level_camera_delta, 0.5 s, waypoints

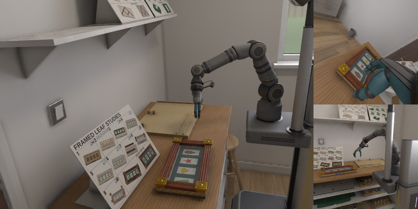R 176 526 1198, 0 100 0, -26 0 -97, 54, tips 13 6 105, 18 72 106, 4 73 106. Base. Camera 702, -3 36 93, 100 7 0

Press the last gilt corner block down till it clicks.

done
